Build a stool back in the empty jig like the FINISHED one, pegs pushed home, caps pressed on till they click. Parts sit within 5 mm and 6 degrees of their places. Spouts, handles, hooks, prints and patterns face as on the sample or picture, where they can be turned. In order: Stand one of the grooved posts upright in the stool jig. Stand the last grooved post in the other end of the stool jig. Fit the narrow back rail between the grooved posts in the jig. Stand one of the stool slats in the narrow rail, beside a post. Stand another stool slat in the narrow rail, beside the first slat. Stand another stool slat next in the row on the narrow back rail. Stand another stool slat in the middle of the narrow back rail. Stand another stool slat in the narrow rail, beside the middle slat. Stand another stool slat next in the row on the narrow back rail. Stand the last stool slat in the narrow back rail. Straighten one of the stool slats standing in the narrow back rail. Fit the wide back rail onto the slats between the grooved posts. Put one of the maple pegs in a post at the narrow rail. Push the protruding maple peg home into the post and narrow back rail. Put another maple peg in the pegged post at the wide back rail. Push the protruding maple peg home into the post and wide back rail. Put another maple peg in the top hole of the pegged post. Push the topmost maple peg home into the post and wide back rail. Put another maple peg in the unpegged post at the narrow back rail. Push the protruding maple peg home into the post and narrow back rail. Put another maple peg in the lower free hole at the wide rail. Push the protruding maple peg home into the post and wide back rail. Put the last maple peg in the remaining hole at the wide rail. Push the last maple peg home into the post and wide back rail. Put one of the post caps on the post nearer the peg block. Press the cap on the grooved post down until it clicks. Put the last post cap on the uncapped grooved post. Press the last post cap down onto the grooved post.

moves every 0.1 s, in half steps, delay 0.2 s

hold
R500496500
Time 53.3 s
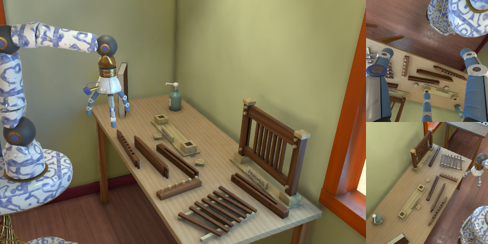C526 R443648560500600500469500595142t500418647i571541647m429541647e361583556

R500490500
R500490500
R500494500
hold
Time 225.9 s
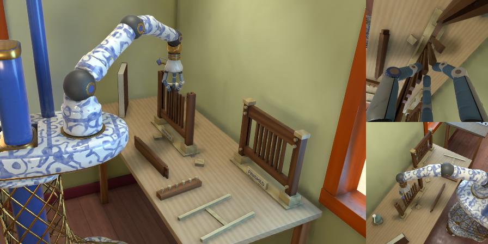C526 R499670689500600500590500544026t500479647i518511647m482510647e456584623

hold
hold
hold
hold
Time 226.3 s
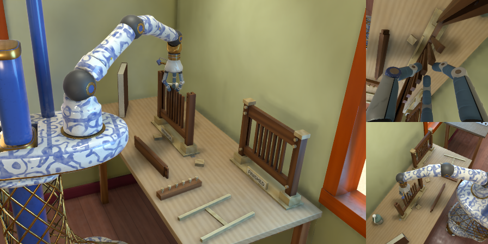C526 R499670689500600500590500544026t500479647i518511647m482510647e456584623

hold
hold
hold
hold
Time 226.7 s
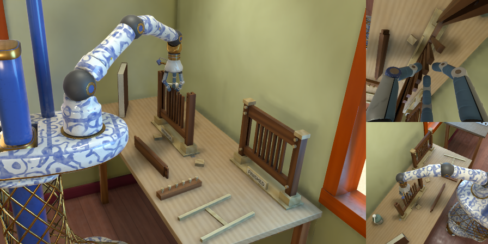C526 R499670689500600500590500544026t500479647i518511647m482510647e456584623

hold
hold
hold
hold
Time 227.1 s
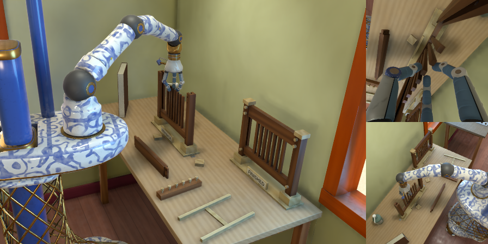C526 R499670689500600500590500544026t500479647i518511647m482510647e456584623

hold
hold
hold
hold
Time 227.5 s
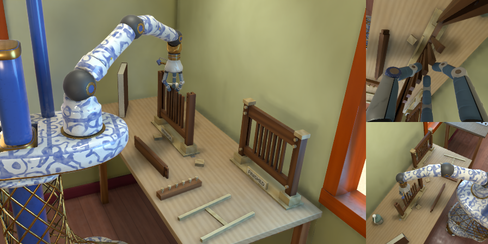C526 R499670689500600500590500544026t500479647i518511647m482510647e456584623

hold
hold
hold
hold
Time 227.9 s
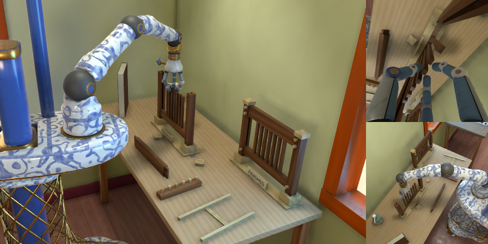C526 R499670689500600500590500544026t500479647i518511647m482510647e456584623

hold
hold
hold
hold
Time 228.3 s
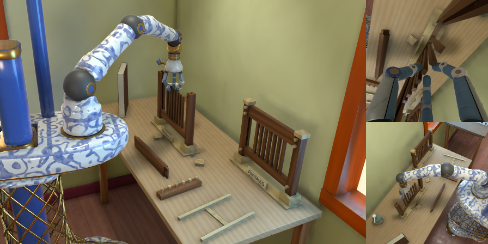C526 R499670689500600500590500544026t500479647i518511647m482510647e456584623

hold
hold
hold
hold
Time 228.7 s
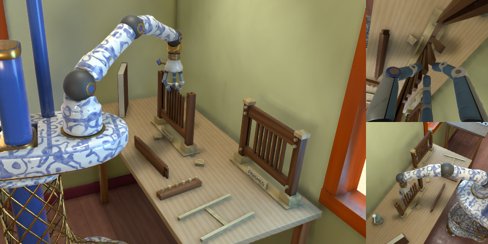C526 R499670689500600500590500544026t500479647i518511647m482510647e456584623

hold
hold
hold
hold
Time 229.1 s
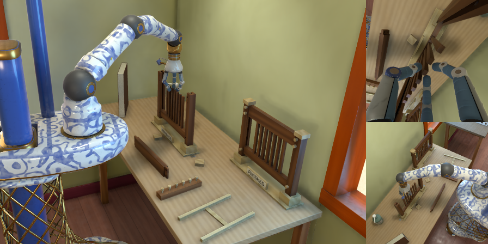C526 R499670689500600500590500544026t500479647i518511647m482510647e456584623

hold
hold
hold
hold
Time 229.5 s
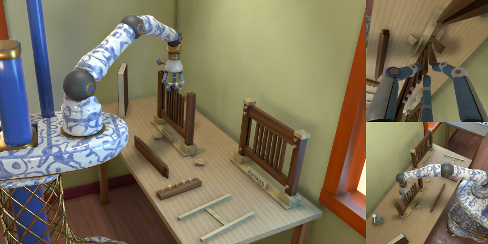C526 R499670689500600500590500544026t500479647i518511647m482510647e456584623

hold
hold
hold
hold
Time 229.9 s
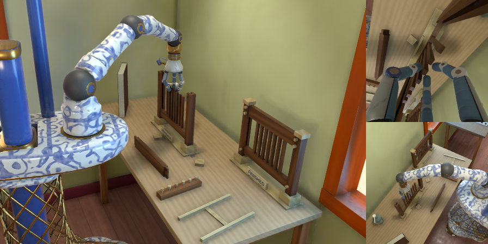C526 R499670689500600500590500544026t500479647i518511647m482510647e456584623

hold
hold
hold
hold
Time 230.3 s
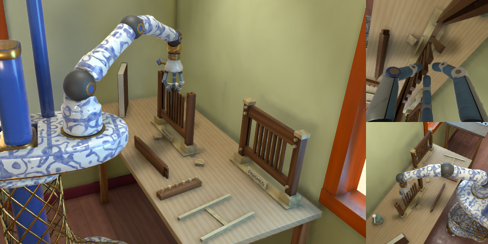C526 R499670689500600500590500544026t500479647i518511647m482510647e456584623

hold
hold
hold
hold
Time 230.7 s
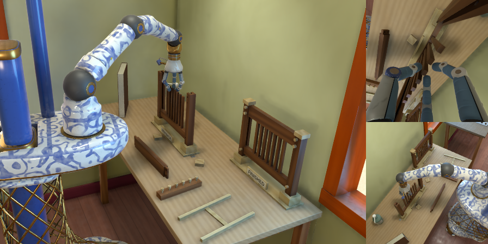C526 R499670689500600500590500544026t500479647i518511647m482510647e456584623

hold
hold
hold
hold
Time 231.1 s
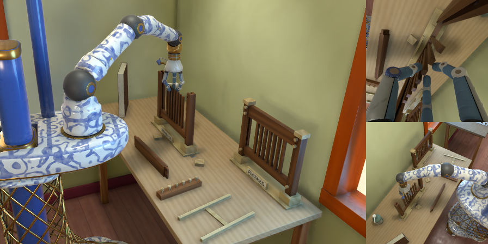C526 R499670689500600500590500544026t500479647i518511647m482510647e456584623

hold
hold
hold
hold
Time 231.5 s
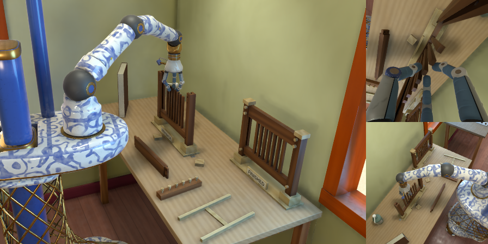C526 R499670689500600500590500544026t500479647i518511647m482510647e456584623

hold
hold
hold
hold
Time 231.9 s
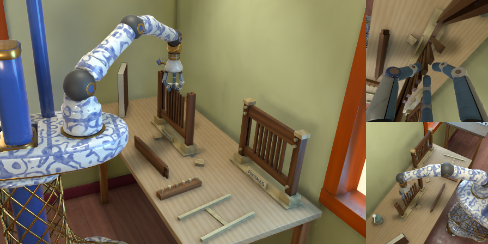C526 R499670689500600500590500544026t500479647i518511647m482510647e456584623

hold
hold
hold
hold
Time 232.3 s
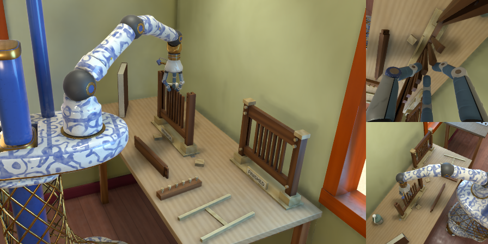C526 R499670689500600500590500544026t500479647i518511647m482510647e456584623

hold
hold
hold
hold
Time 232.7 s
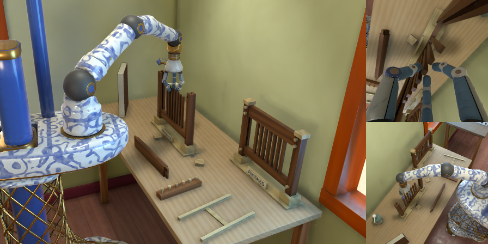C526 R499670689500600500590500544026t500479647i518511647m482510647e456584623

hold
hold
hold
hold
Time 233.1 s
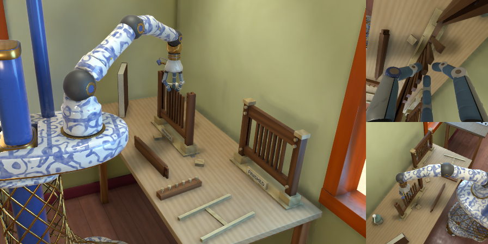C526 R499670689500600500590500544026t500479647i518511647m482510647e456584623

hold
hold
R500488500
R500476500
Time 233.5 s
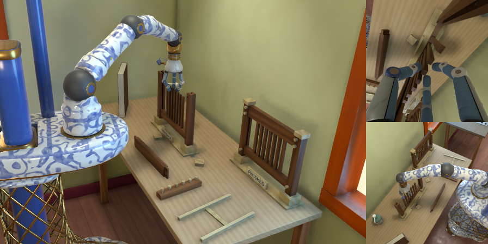C526 R499670689500600500590500544026t500479647i518511647m482510647e456584623

R497470496
R492470494503498499500
R484478488504498500500
R476488481504498500500t500498500i502501500m498501500
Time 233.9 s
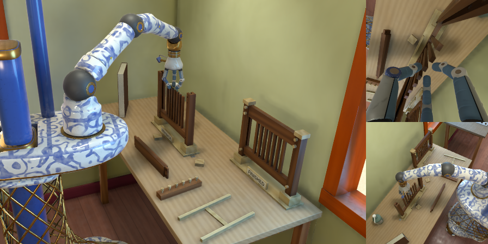C526 R499666689500600500590499544026t500479647i518511647m482510647e456582623

R472494479504496500500t500492500i507504500m494504500
R472498479504496500500t500491500i508504500m492505500
R473502478504498502500m494504500
R474506476504498502500
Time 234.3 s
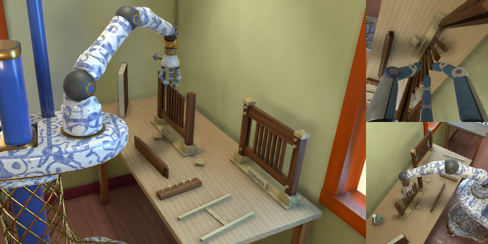C526 R494663685501600504589497546029t500477647i519512647m480511647e453573618

R478510471503496499500
R479516465
R480526459500498500500
R484536452500498500500
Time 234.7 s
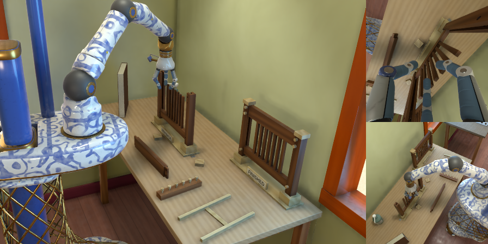C526 R489665680501600507588496548043t500470647i526515647m474515647e450566614

R490550439499498497500
R495562430497498496500
R495568424495500497500
R495568424494500499500
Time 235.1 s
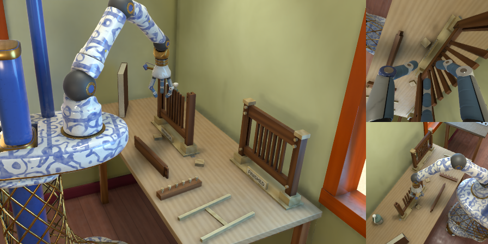C526 R485673670502600507587495549044t500470647i526515647m474515647e448562610

R494568423
R490568421496500500500
R485568423496498500500
R484566425497498501500
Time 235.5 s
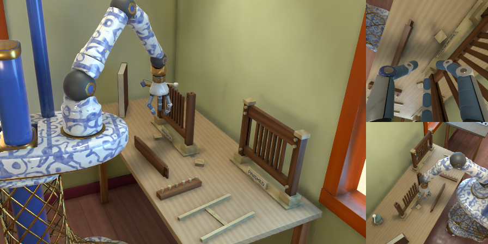C526 R484688653503600504587495550044t500470647i526515647m474515647e451563609

R482566424498500504500
R482566424498500504500
R484562434
R486554448499500502500
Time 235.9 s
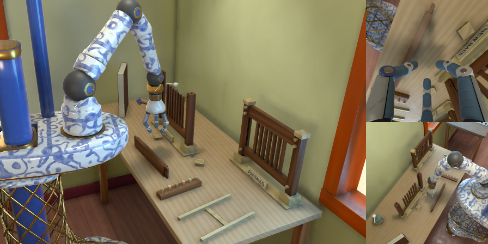C526 R480703636502600502586497550044t500470647i526515647m474515647e457566609

R491540469
R496526485
R498514495
hold
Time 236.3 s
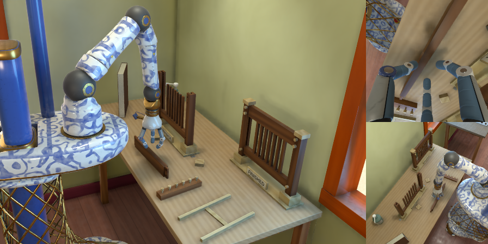C526 R477715625501600501586499551044t500470647i526515647m474515647e464573610

hold
hold
hold
hold
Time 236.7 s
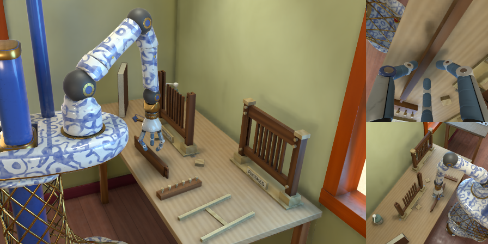C526 R477717624501600501586499551044t500470647i526515647m474515647e465575610

hold
hold
hold
hold
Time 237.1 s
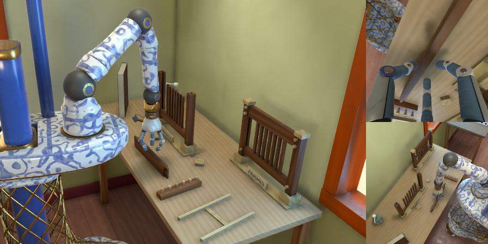C526 R477717624501600501586499551044t500470647i526515647m474515647e465575610

hold
R500500500
hold
hold
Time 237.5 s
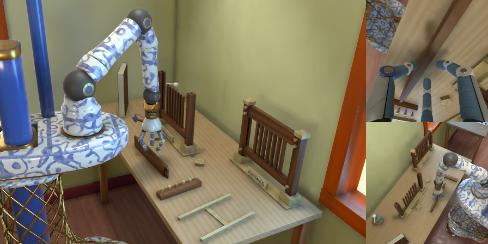C526 R477717624501600501586499551044t500470647i526515647m474515647e465575610

hold
hold
hold
hold
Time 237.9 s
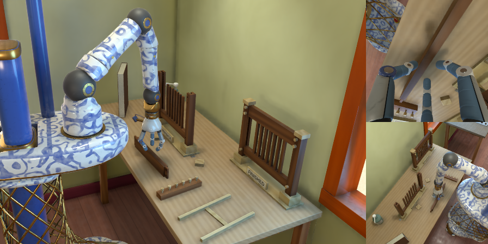C526 R477717624501600501586499551044t500470647i526515647m474515647e465575610

hold
hold
hold
hold
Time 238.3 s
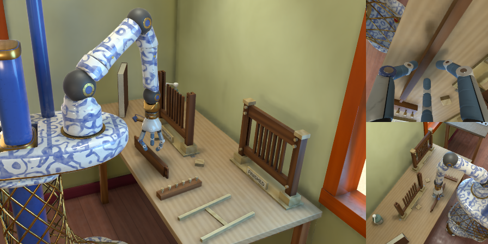C526 R477717624501600501586499551044t500470647i526515647m474515647e465575610

hold
hold
hold
hold
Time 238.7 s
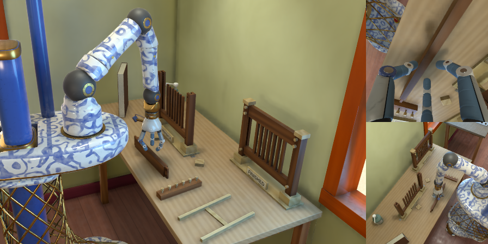C526 R477717624501600501586499551044t500470647i526515647m474515647e465575610

hold
hold
hold
R500510500497498501500
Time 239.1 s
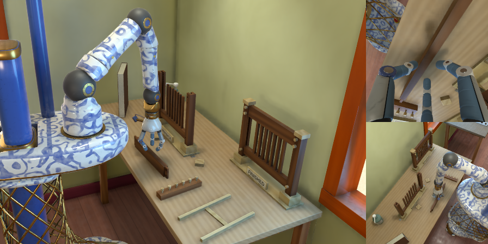C526 R477717624501600501586499551044t500470647i526515647m474515647e465575610

R500522500
R500528500
R500530500
R500528500
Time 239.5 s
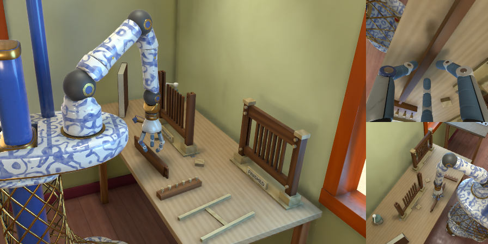C526 R477720624500600500586500551044t500470647i526515647m474515647e466577612

R500522500
R500512500
hold
hold
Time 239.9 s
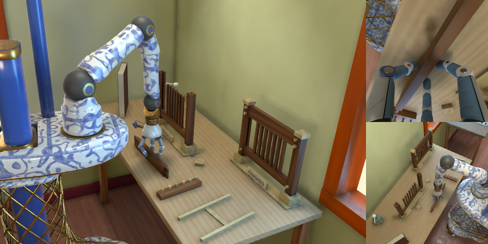C526 R477726624500600500586500551044t500470647i526515647m474515647e468582614

Rt500504500i497498500m503498500
Rt500509500i492496500m508495500
Rt500513500i489494500m511494500
Rt500513500i489494500m511494500
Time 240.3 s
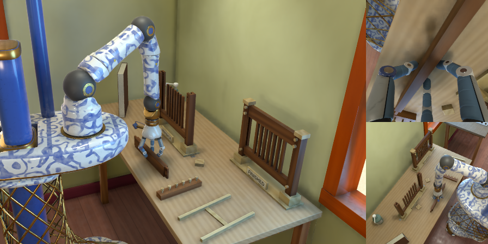C526 R477726624500600500586500551043t500471647i526515647m475515647e468583614

Rt500502498i497498498m503498498
Rt500509493i489492492m510492492
Rt500518489i481486485m519486485
Rt500523487i478484484m522484484
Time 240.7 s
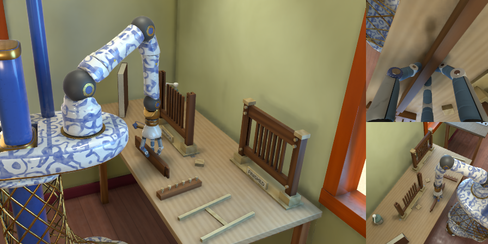C526 R477726624500600500586500551024t500479648i516512648m484511648e468583614

Ri486486489m515486489
Rt500526486i491485492m509485492
Ri492485493m508485493
Rt500523488i486487489m514487489
